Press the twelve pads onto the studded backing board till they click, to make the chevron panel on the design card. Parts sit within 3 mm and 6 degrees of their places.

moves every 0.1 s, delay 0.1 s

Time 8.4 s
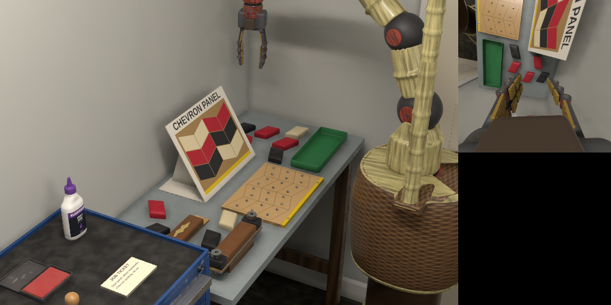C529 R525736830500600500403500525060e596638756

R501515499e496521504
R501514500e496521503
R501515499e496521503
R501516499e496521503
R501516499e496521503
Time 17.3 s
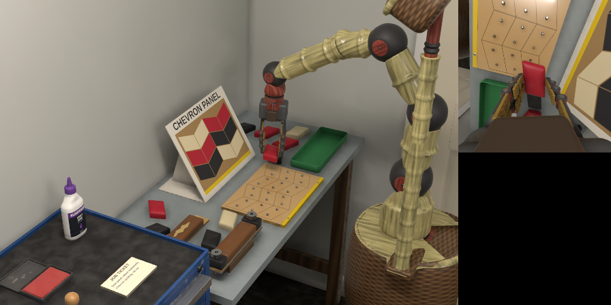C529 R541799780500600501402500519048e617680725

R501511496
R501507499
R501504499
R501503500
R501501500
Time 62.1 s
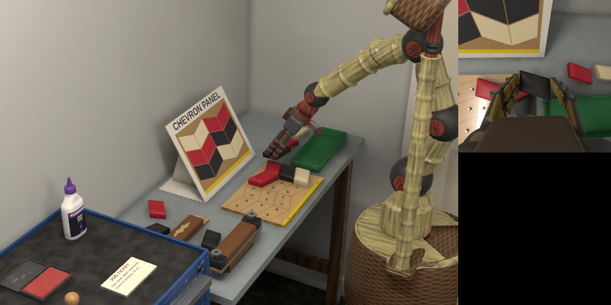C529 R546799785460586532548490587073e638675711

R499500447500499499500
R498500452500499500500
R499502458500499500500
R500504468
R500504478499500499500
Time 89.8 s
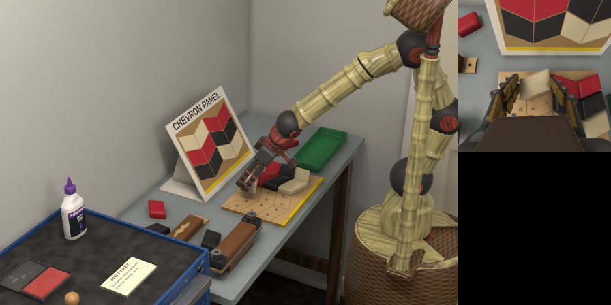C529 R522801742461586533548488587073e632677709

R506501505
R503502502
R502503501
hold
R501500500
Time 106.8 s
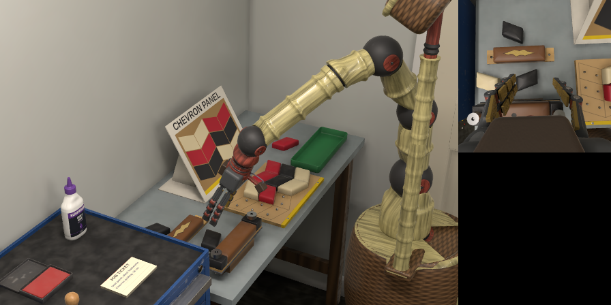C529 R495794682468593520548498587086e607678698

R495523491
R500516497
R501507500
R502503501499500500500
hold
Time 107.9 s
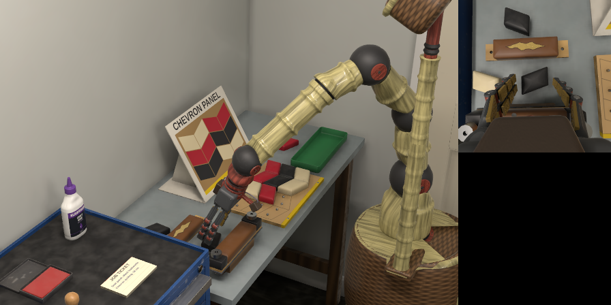C529 R492807679467593518549500587086e598683694

R500512502
R500507501
R501502500
hold
hold
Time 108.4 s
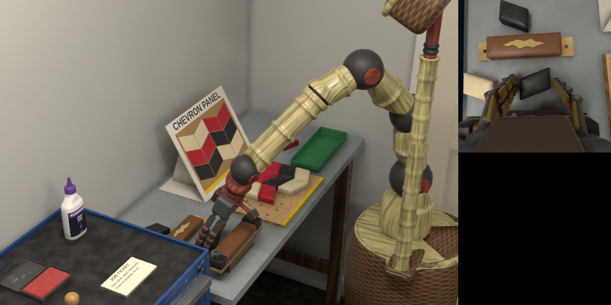C529 R491813679467593518549500587086e594685693

R501498501500500500476
hold
hold
R501498500
hold
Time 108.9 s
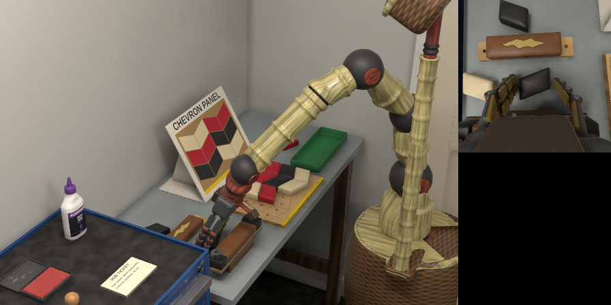C529 R491813679467593518549500587084e594685693

hold
hold
hold
hold
hold
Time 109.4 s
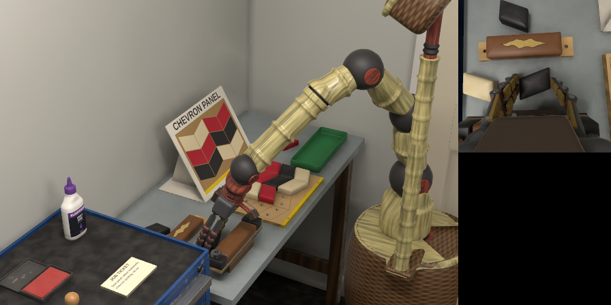C529 R491813679467593518549500587073e594685693

hold
hold
R501486500
R502473500
R502459501
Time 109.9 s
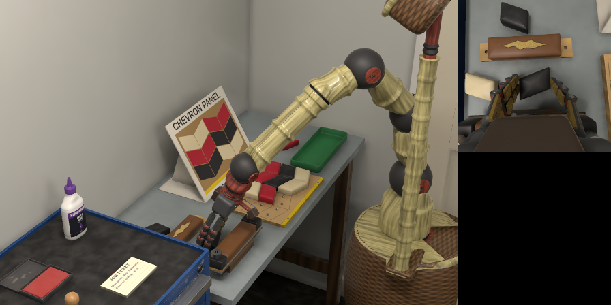C529 R491808679467593518549500587073e597684694

R503454502501500499500
R506450506502500499500
R512453511
R521461519502501499500
R530472527
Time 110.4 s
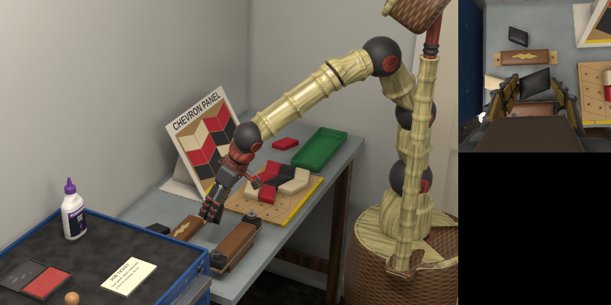C529 R496785683468593520549498587073e610677699

R535484532502500499500
R537493534502500499500
R537498534502500498500
R537499534502501498500
R538499535502501498500
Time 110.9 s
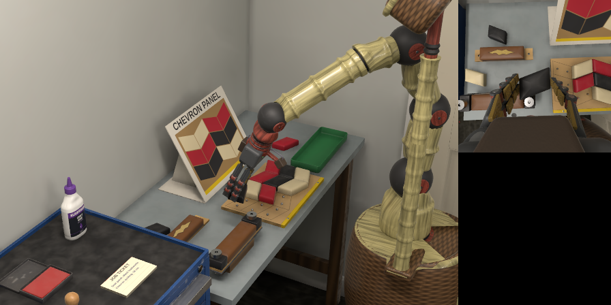C529 R514781700469593522549495587073e629673706

R538499535503500499500
R538499534
R538500534502501498500
R538502535502501498500
R537505535
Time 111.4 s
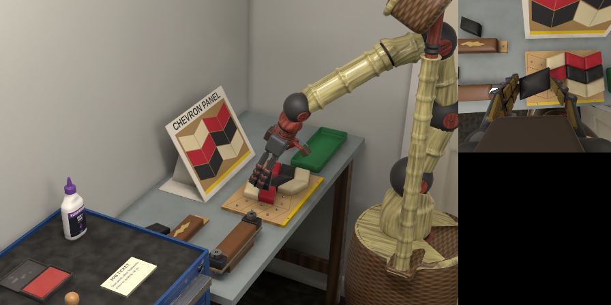C529 R532781716470592524549493587073e645672709

R535513532503500499500
R531523528e512501497
R521531519503501498500
R512533511
R506529505502500499500
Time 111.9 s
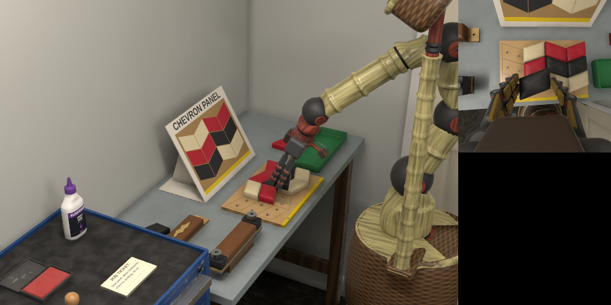C529 R547795730473592528549488586073e653673708

R503521502
R503512501
R502507500
R501503500
R501503500
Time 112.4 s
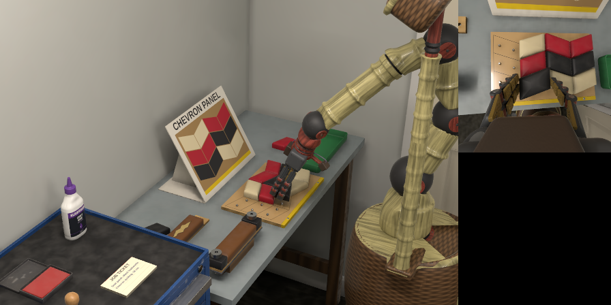C529 R548802731473592529549487586073e649674708

R501502500
R502502500
hold
R501499501
hold
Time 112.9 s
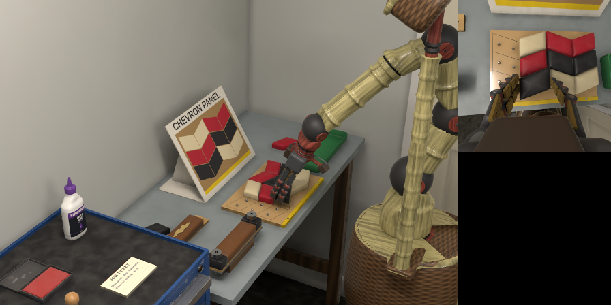C529 R548803730473592529549487587073e648674708

hold
R501504500500499499500
R501510500
R501511501
R501507500500500500510
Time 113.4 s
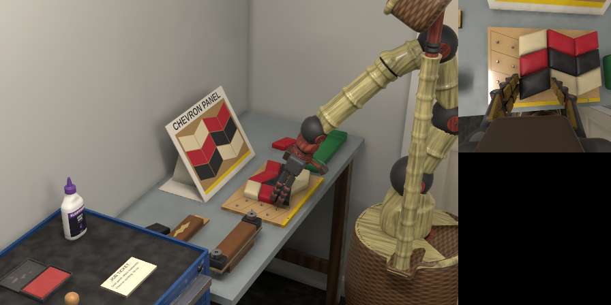C529 R547807731474592528548487587073e645674708

R502502500500500500508
hold
hold
hold
hold
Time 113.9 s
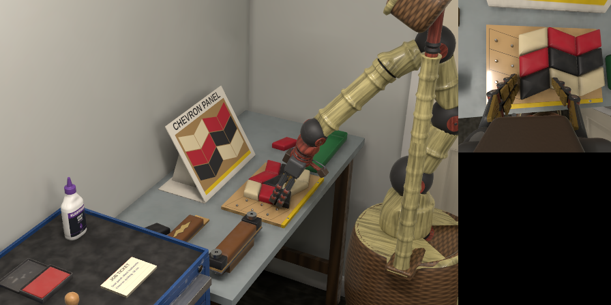C529 R547808731474592528548487587081e644674708

hold
hold
R502489501498500501500
R502480503497500501500
R504481514497500502500
R506490525497501502500
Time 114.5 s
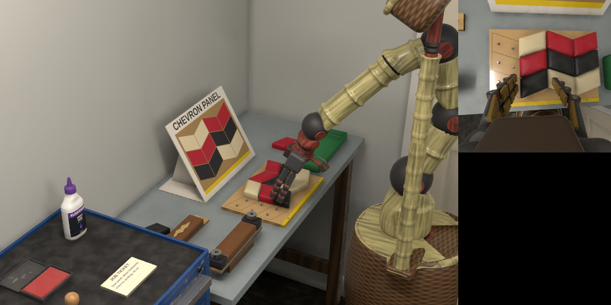C529 R548803732473593526548490587081e648674708

R506499530497501501500
R505505527498500501500
R504511518
R504515508
R504517503
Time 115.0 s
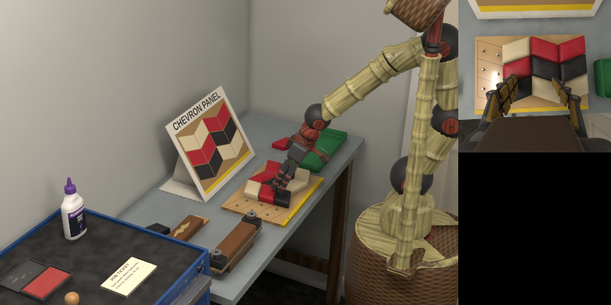C529 R550804743470593521548496588083e648673706

R505521504501501498500
R505520506
hold
hold
hold
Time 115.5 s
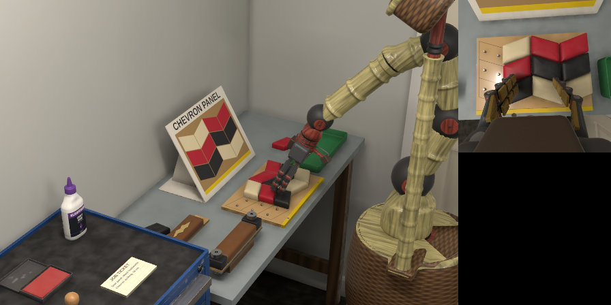C529 R550805743467593519549500587086e646672707

R502506501
R499495495504498495510
R498485492505499497504
R496474490
R491465484
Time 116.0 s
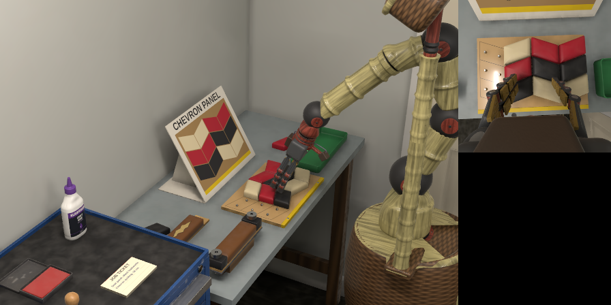C529 R548800742471593521549495587085e651673706

R486461479501500501500
R480463473500500502500
R477470468
R473479463499500501500
R471487460499500502500
